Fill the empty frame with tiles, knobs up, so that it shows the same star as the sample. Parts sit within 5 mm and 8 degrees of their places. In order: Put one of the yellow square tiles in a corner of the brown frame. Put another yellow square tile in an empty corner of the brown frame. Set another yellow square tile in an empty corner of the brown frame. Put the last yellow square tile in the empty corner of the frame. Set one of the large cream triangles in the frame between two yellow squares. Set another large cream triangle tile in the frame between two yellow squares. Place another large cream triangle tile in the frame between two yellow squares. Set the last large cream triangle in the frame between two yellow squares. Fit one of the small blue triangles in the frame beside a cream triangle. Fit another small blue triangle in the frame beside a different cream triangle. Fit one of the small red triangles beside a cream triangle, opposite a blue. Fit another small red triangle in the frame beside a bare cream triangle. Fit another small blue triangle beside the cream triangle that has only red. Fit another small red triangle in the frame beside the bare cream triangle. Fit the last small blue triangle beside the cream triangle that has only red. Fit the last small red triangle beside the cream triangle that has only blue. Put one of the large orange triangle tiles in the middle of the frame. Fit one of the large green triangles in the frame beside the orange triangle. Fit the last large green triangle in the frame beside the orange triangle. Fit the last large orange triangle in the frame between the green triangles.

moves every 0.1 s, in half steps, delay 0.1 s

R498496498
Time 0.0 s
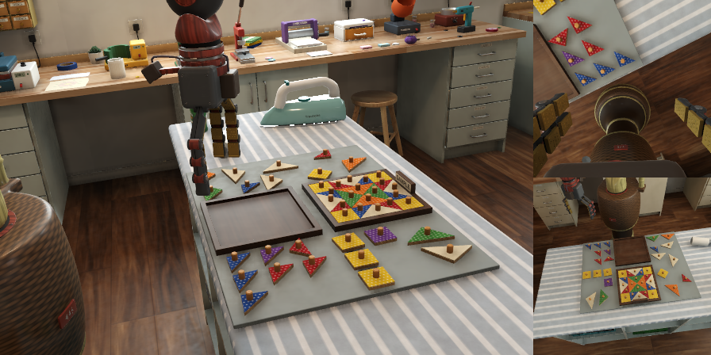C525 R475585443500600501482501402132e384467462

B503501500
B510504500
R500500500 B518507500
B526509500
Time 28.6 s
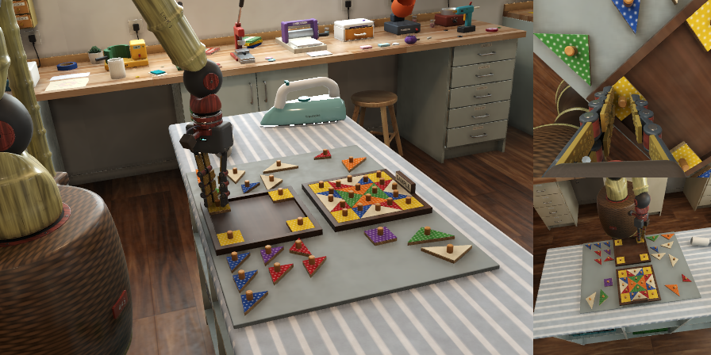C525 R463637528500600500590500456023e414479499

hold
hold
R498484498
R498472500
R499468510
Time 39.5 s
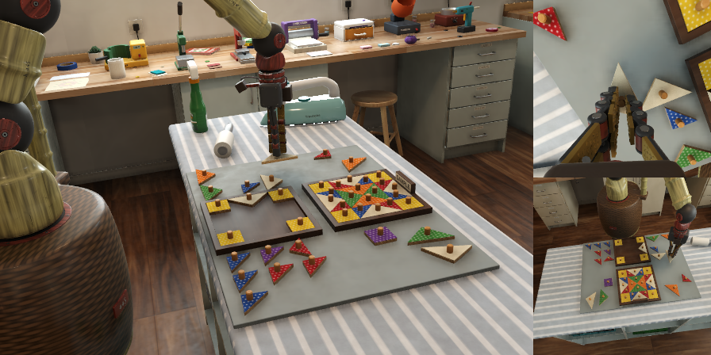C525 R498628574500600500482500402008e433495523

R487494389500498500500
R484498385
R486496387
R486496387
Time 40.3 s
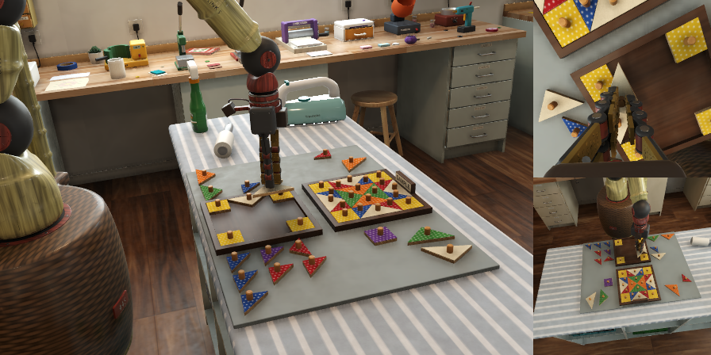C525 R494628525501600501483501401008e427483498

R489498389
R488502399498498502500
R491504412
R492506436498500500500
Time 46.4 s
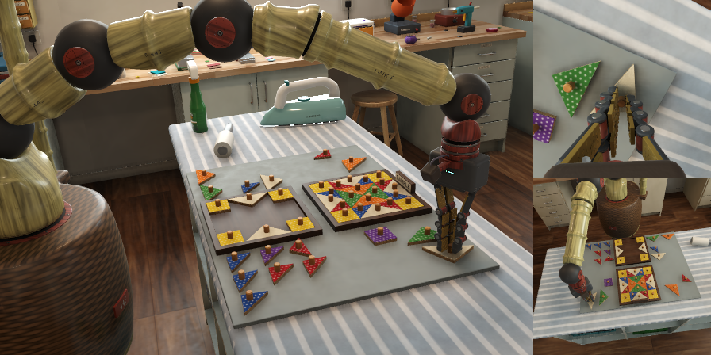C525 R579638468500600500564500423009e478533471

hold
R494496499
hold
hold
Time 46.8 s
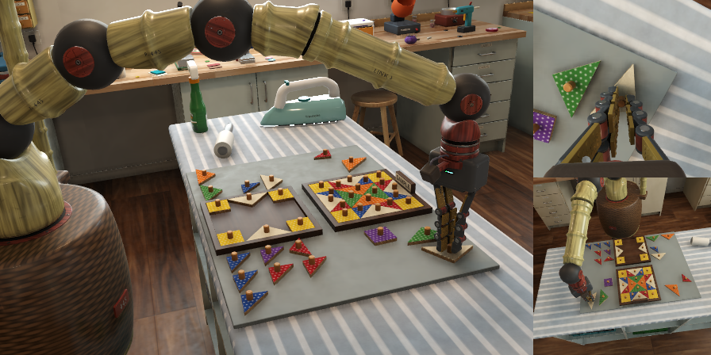C525 R578638468500600500564500423009e478532471

hold
R498476498
R496456500
R487448506500504500500
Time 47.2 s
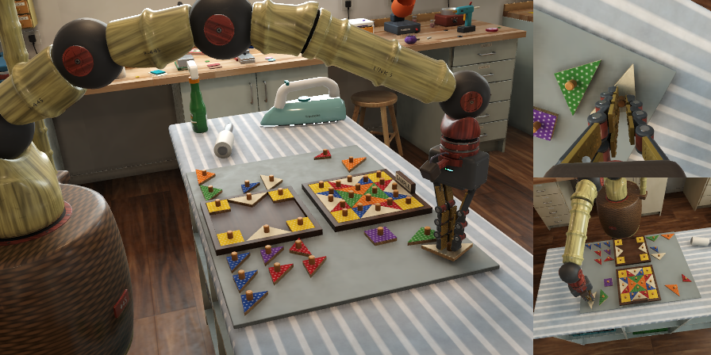C525 R578636468500600500564500423009e478532471

R471458514500510500500
R453470530500522500500
R435480544500532500500
R416490556500540500500
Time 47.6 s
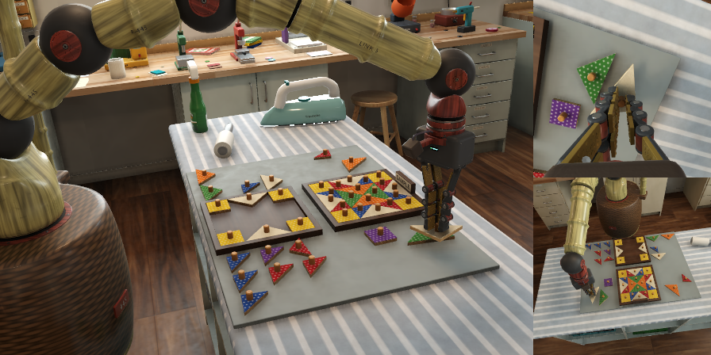C525 R571628473500600500554500416009e473521473

R407494562502544500500
R403496564502546502500
R403496562500548502500
R403496562500548502500
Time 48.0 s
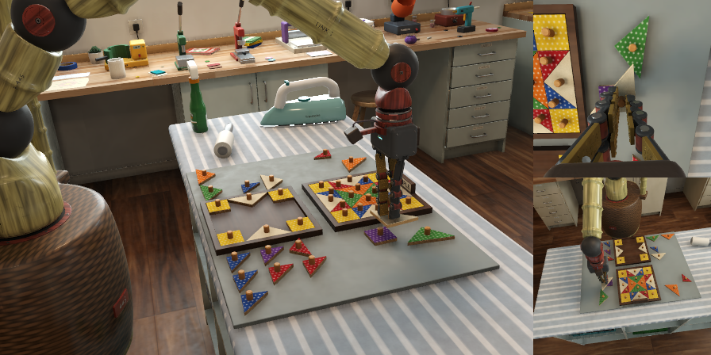C525 R551628487501600500523500403009e461505479

R403498564502546502500
R403496564502546502500
R403496564500548502500
R405496564500548500500
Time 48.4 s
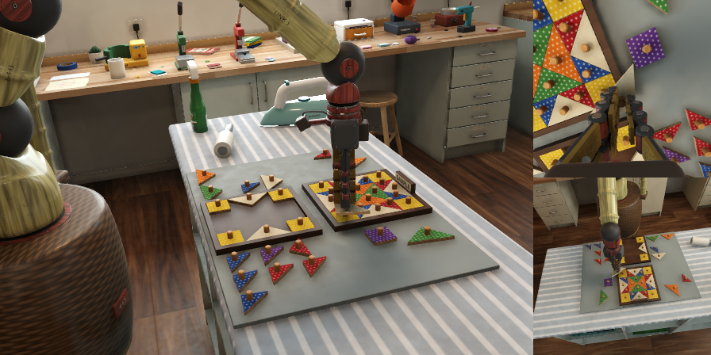C525 R530628501501600500487500401009e449494486

R407500564502546500500
R414502557502542502500
R425504547502536502500
R446506535502528502500
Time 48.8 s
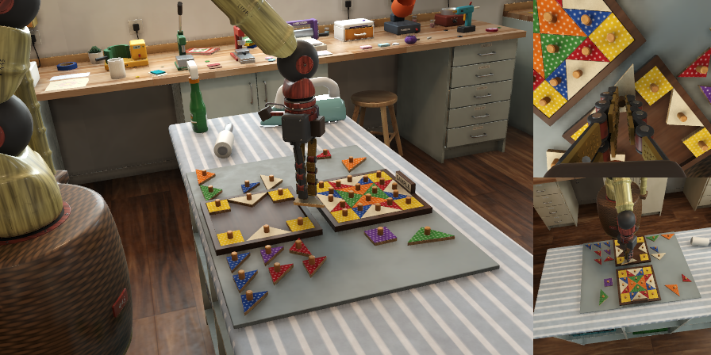C525 R511629514501600500455500411009e438487492

R466506522502518502500
R485502510
R494498501500502500500
hold
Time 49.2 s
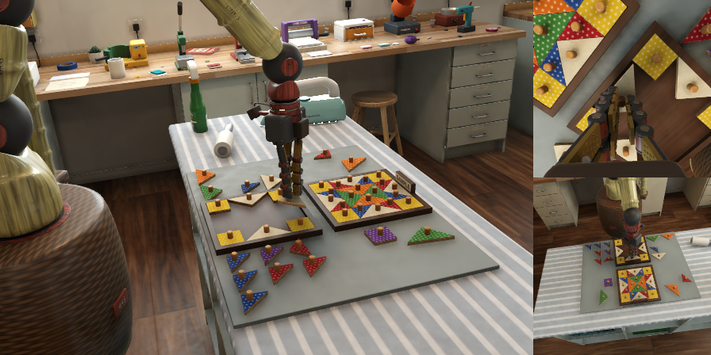C525 R505630519500600500445500416009e434486495

hold
R498506498
R498518498
R498524498
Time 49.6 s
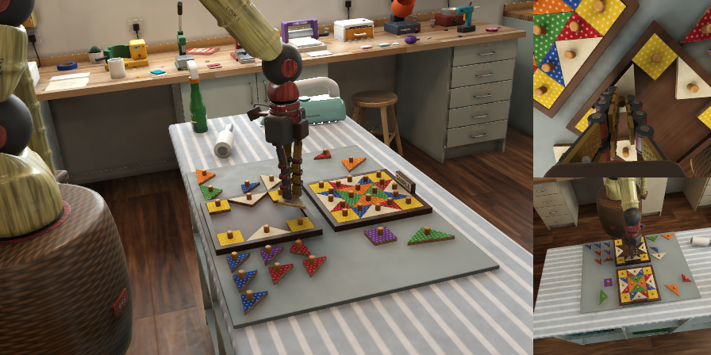C525 R504631518500600500445500416009e434486495

R500520498
R498514498
R498508498
R500502500
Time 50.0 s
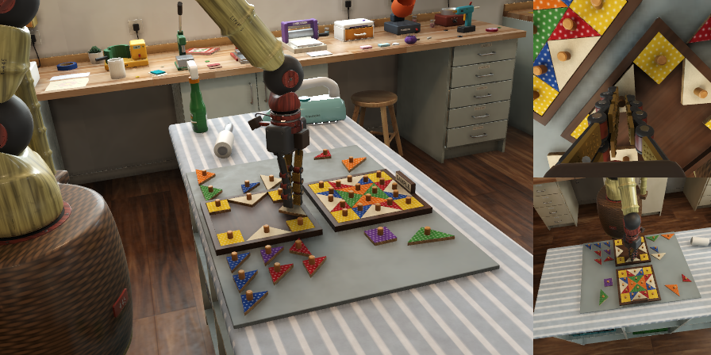C525 R505636518500600500445500416009e437489496

R502498500500500500514
hold
hold
hold
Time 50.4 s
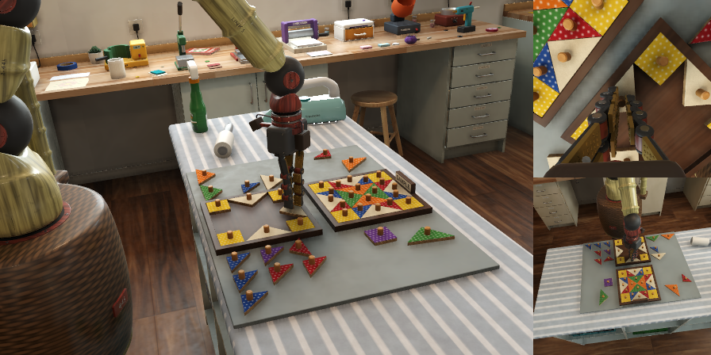C525 R505637519500600500445500416009e438489496

hold
hold
hold
hold
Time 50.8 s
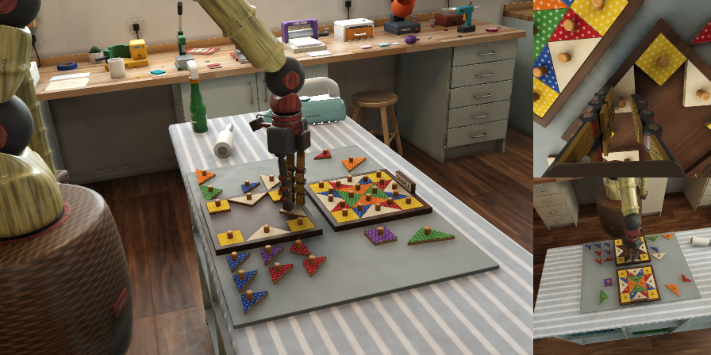C525 R505637519500600500445500416023e438489496

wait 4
R500498498
hold
hold
hold
R498484498
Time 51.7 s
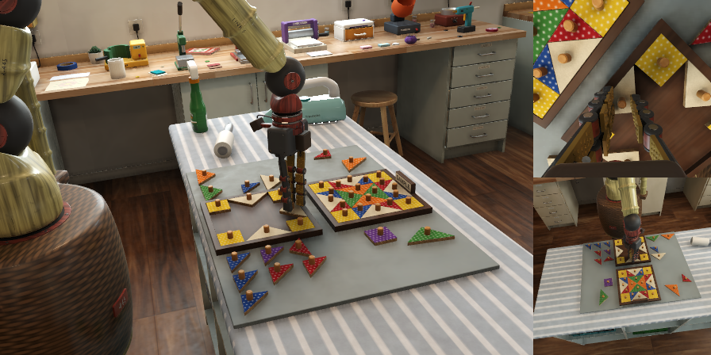C525 R506637518500600500445500416023e438489496

R496472500
R493468511500494500500
R489474527500484500500
R483480556500470500500
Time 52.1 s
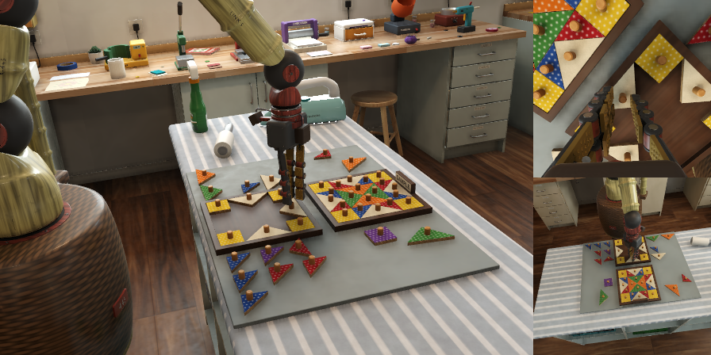C525 R505633520500600500447500415023e436487496

R478488583500458500500
R470494604500446500500
R467498613500440500500
R469500607502442500500
